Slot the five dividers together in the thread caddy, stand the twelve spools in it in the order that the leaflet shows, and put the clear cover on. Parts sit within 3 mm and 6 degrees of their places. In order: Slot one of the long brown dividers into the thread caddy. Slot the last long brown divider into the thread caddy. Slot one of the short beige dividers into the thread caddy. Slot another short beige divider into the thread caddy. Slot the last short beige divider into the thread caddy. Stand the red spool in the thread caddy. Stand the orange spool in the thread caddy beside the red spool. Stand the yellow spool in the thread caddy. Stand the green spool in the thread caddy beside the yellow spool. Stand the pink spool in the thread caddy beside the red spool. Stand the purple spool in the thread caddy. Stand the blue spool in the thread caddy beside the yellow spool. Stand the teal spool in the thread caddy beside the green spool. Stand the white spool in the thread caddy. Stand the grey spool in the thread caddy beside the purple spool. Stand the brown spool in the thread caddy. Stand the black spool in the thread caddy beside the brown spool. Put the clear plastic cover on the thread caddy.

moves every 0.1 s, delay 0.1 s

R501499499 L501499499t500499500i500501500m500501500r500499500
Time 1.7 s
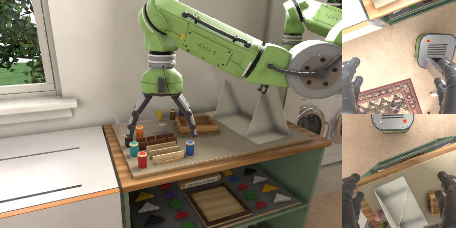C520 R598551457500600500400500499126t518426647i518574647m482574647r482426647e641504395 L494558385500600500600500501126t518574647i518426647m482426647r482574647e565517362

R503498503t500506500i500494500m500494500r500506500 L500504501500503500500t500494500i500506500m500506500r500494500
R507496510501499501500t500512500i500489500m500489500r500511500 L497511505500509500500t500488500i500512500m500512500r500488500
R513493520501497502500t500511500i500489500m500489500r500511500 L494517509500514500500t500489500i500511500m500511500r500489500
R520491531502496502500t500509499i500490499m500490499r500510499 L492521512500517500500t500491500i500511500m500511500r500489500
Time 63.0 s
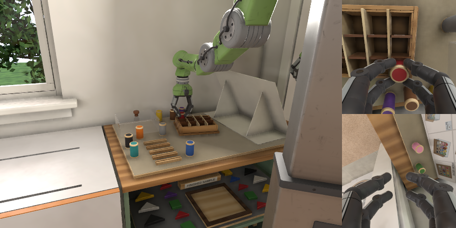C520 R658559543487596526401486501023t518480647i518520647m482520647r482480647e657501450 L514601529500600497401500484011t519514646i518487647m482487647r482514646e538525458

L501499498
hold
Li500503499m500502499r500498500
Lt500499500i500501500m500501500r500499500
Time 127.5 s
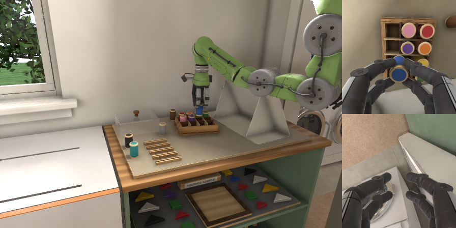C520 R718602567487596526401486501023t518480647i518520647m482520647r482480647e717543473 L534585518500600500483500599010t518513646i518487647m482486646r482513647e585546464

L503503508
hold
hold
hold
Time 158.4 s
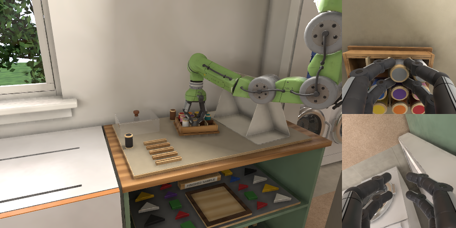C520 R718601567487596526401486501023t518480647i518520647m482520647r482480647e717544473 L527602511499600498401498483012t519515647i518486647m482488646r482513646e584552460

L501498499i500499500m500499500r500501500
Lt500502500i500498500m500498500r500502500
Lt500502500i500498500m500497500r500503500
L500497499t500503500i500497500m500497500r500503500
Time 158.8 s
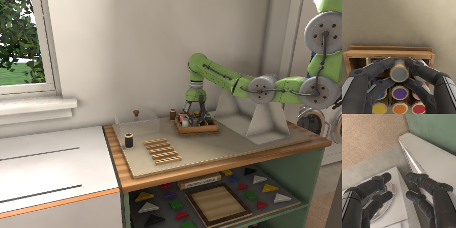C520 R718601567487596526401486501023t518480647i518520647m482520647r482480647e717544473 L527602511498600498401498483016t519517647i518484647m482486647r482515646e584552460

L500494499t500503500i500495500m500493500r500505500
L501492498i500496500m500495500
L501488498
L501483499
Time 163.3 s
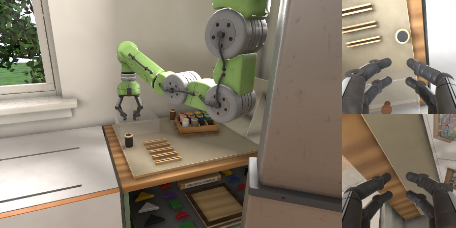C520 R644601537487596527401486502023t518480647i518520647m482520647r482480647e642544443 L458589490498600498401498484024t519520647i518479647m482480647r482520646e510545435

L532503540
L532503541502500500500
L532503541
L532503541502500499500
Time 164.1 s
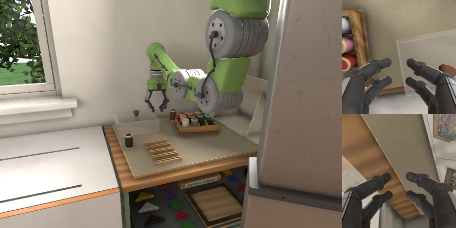C520 R644601537487596527401486502023t518480647i518520647m482520647r482480647e642544443 L485593526499600501401499484024t519520647i518479647m482480647r482520646e516546454

L532502540504499500500
L531500538505499500500e511493522
L528500534506500500500
L520502525505500501500
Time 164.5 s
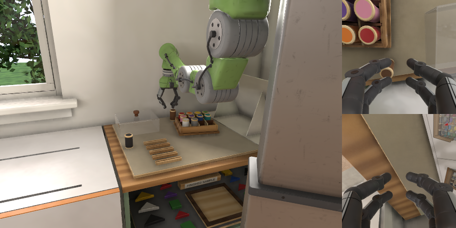C520 R644601537487596527401486502023t518480647i518520647m482520647r482480647e642544443 L499594543499600506401500484024t519520647i518479647m482480647r482520646e520544465

L512504515504500501500
L506503506
hold
hold
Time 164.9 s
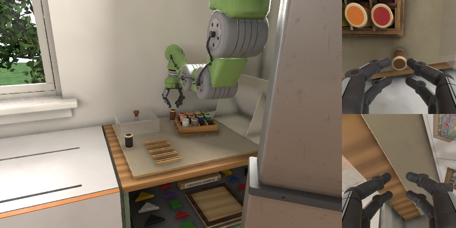C520 R644601537487596526401486502023t518480647i518520647m482520647r482480647e642544443 L503595549498600509401500484024t519520647i518479647m482480647r482520646e523544468

hold
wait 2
L500499498
hold
hold
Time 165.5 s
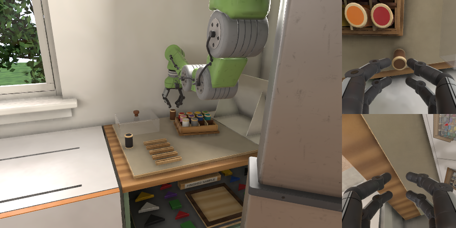C520 R644601537487596526401486502023t518480647i518520647m482520647r482480647e642544443 L503595549498599510401500484024t519520647i518479647m482480647r482520646e523544468

hold
L500504499t500502500i500499500m500498500r500502500
L500510499500500499500
L500514499
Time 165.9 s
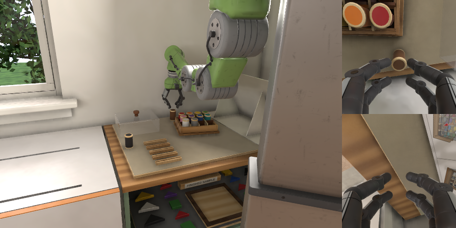C520 R644601537487596527401486502023t518480647i518520647m482520647r482480647e642544443 L503597549498600510401500484026t519521647i518479647m482479647r482521646e523545468

L501514499
L501513499
L501510498
L501505498
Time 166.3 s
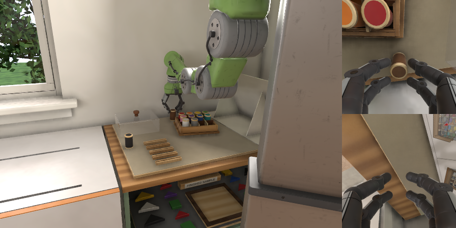C520 R644601537487596526401486502023t518480647i518520647m482520647r482480647e642544443 L503603549499600510401501484027t519522647i518479647m482478647r482522647e522547468

hold
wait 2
L500499499t500494500i500506500m500505500r500495500
L500500499
Lt500494500i500506500m500505500r500495500
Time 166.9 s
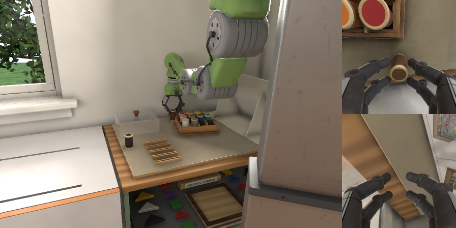C520 R644601537487596526401486502023t518480647i518520647m482520647r482480647e642544443 L503604549499600510401501484025t519521647i518480647m482479647r482521647e523548468

Lt500494500i500506500m500505500r500495500
Lt500494500i500506500m500505500r500495500
Lt500499499i500502499m500505500r500495500
Lm500503500r500495500
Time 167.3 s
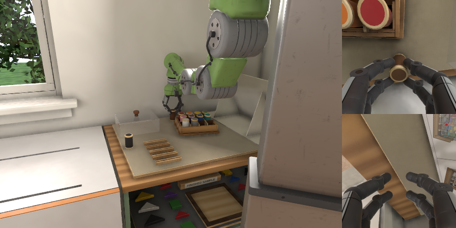C520 R644601537487596526401486502023t518480647i518520647m482520647r482480647e642544443 L503605549499600510401501484012t519514648i518485648m482485647r482515647e522548468

Lt500495498i500507497m500504498r500497498
Lt500493499i500508498m500504498r500496498
L501498498
L502491497m500504498
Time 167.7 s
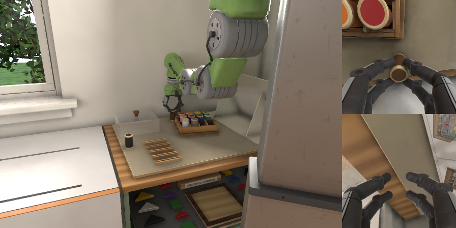C520 R644601537487596526401486502023t518480647i518520647m482520647r482480647e642544443 L503605549499600510401501484011t519513647i518486647m482486647r482513646e522548468

L505483495
L512473490
L520467484
L527465478
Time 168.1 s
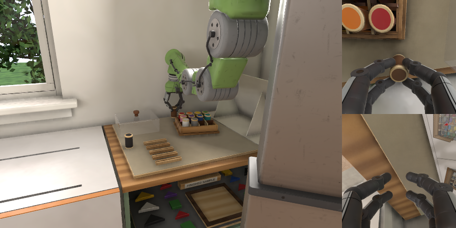C520 R644601537487596526401486502023t518480647i518520647m482520647r482480647e642544443 L505599547499599510401501484010t519513648i518486648m482486646r482513646e524547466

L531468472
L533475467
L534483463
L533492460
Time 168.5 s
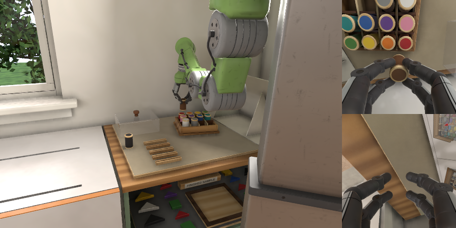C520 R644601537487596526401486502023t518480647i518520647m482520647r482480647e642544443 L517586536499599511401500484010t519513648i518486648m482486646r482513646e530548457

L533498458
Re500500502 L532501460498500500500e514504466
L529502464
L521505473
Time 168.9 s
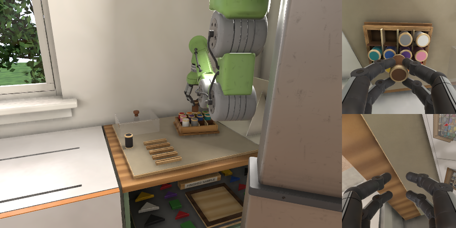C520 R644601537487596526401486502023t518480647i518520647m482520647r482480647e642544443 L530584520498599511401500484010t519513648i518486648m482486646r482513646e536552442

Re500501501 L513507483e504501485
L506505492
hold
hold
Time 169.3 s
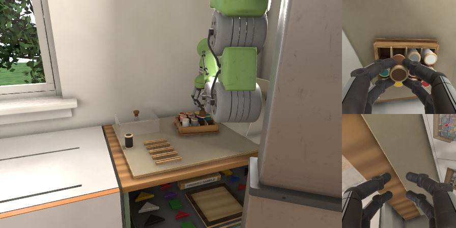C520 R644601537487596526401486502023t518480647i518520647m482520647r482480647e642544443 L537586512498599510401500484010t519513648i518486648m482486646r482513646e538553434

hold
Re500505501 L501506500499500501500
L501514501497500502500
L501520500
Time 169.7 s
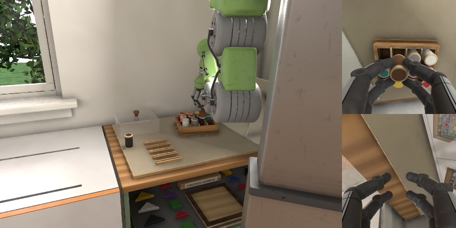C520 R644601537487596527401486502023t518480647i518520647m482520647r482480647e642545443 L537587512498600509401500484010t519513648i518486648m482486646r482513646e538553435

L500521500
R500500498 L500522499
L500520498
L501516498
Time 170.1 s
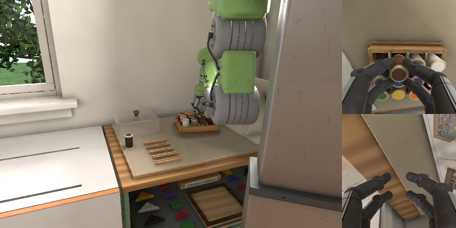C520 R644601537487596526401486502023t518480647i518520647m482520647r482480647e642546443 L537596513497600506401498484010t519513648i518486648m482486646r482513646e539558435

L501512498
hold
L500501499
hold
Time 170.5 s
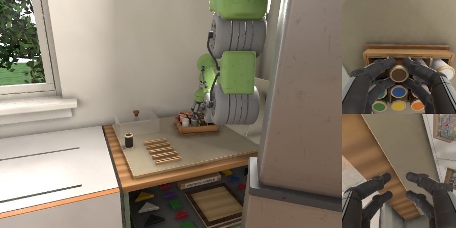C520 R644601537487596527401486502023t518480647i518520647m482520647r482480647e642546443 L537602513497600507401498484010t519513648i518486648m482487646r482513646e539561434

hold
Lt499496498i500505498m500502500r500497499
L500499499t500499500i500502500m500501500r500499500
Lt500501500i500499500m500499500r500501500
Lt500501500i500499500r500502500
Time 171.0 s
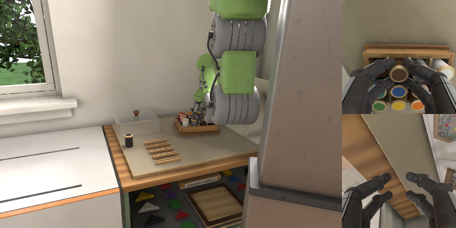C520 R644601537487596526401486502023t518480647i518520647m482520647r482480647e642546443 L537602513497600507401498484011t519513648i518486648m482486647r482514647e539561434

L501498499t500502500i500498500m500498500r500502500
L501497499t500502500i500498500m500497500r500503500
L500495499t500507500i500494500m500494500r500506500
L500492499t500506499i500495499m500493500r500505500
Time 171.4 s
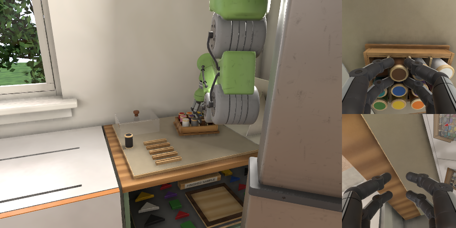C520 R644601537487596526401486502023t518480647i518520647m482520647r482480647e642546443 L537601513497600507401498484016t519516648i518483648m482483646r482516647e539561434

L500488499t500504499i500497499m500496500r500502500
L498484498t500500499m500500501
L487486492499500500500m500502500
L474490485499500499500
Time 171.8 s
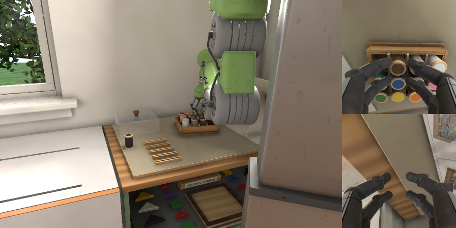C520 R644601537487596526401486502023t518480647i518520647m482520647r482480647e642546443 L536596512497600507401498484025t519520647i518480647m482479647r482520647e539559435

L462496480498500499500
L456499477497500499500
L453500476497500499500
L453500475
